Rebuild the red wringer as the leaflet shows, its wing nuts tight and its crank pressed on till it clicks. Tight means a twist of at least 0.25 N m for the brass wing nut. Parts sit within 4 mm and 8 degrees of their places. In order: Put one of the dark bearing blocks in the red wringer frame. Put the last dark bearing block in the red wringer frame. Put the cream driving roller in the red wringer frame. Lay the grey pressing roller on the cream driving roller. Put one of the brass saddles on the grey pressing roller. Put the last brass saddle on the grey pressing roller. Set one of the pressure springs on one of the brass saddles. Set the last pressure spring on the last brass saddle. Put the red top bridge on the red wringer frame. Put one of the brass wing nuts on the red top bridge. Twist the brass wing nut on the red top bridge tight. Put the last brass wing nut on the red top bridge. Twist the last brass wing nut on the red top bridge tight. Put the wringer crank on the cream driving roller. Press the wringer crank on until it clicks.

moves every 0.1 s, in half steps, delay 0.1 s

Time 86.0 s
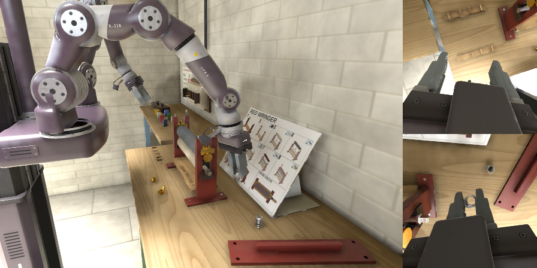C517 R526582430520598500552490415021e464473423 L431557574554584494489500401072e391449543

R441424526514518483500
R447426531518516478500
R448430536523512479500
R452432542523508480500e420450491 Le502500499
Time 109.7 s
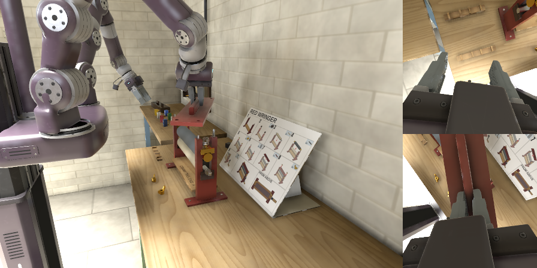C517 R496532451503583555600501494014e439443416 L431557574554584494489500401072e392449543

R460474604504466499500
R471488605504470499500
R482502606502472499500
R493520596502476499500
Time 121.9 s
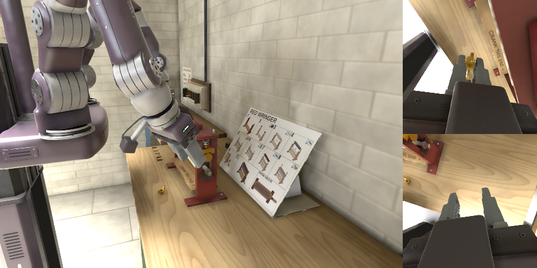C517 R496557388538584539571500430040e445450389 L464561505500600499595500469017e420449504

L552436570502516499500
L553454572502514499500
L555470573502510499500
L552486568502508499500
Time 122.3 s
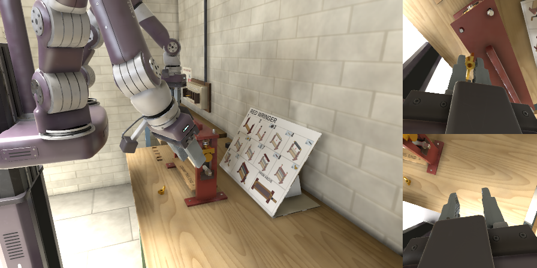C517 R496557388538584539571500430040e445450389 L475551520500600500592500460017e422450510

L543500560
L533512547
L520520532499502498500
L510518518
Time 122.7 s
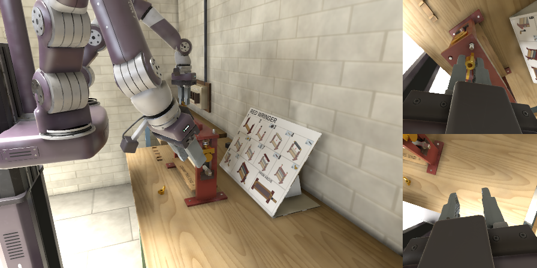C517 R496557388538584539571500430040e444450389 L483553530500600500591500458017e428455515

hold
L501500502502500499500
hold
hold
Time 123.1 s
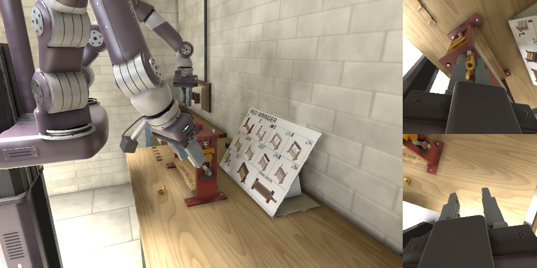C517 R496557388538584539571500430040e444450389 L483554531500600500590500457017e429455516

L497506505
L498512509500502500500
L498510509
L497508505
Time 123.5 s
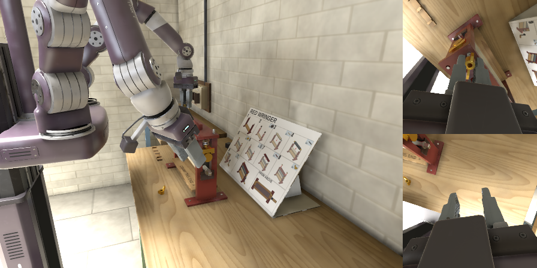C517 R496557388538584539571500430040e444450389 L483556532500600500590500456017e430456517

L496508501
L498508499
L498512499
L498516499
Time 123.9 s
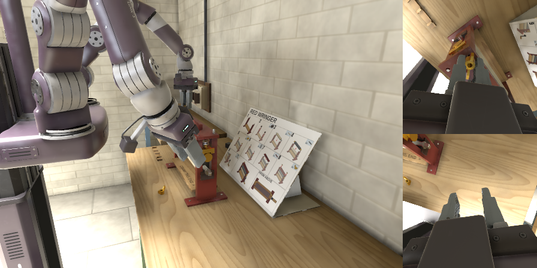C517 R496557388538584539571500430040e445450389 L483557532500600501590500457017e431457517

L498520499
L498522499499506502500
L495518497499530502500
L499506502500560500500
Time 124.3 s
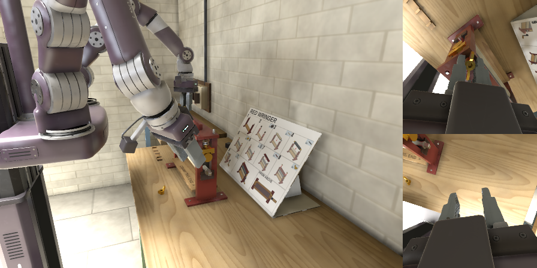C517 R496557388538584539571500430040e445450389 L483559532499600500586501449017e432458517

L499504502499588498500
L499502502500602500500
L499502502500604500500
L501502502500596500500
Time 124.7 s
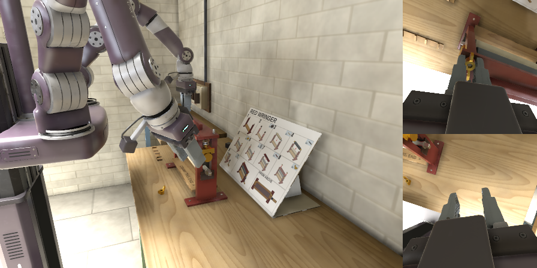C517 R496557388538584539571500430040e445450389 L483560532500600500534501406017e432458517

L501502502500560500500
L501500502500522500500
hold
hold
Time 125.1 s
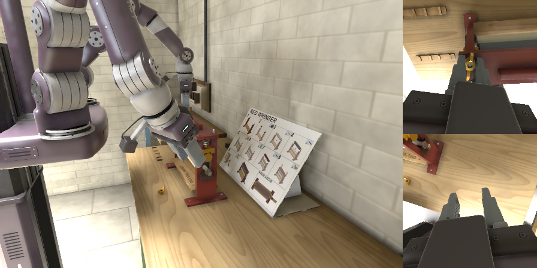C517 R496557388538584539571500430040e445450389 L483560532500600500508500400017e432458517

L499498511500504500533
L497496518500508500500
L484494517500504500500
L469496509500496500500
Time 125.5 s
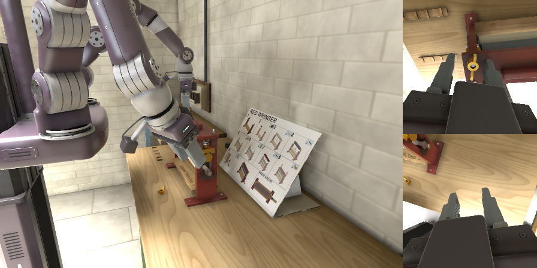C517 R496557388538584539571500430040e445450389 L482559534499600500504500400050e431458518

L461498510500492500500
L461498516500490500500
L473498529500490500500
L489498539500492500500
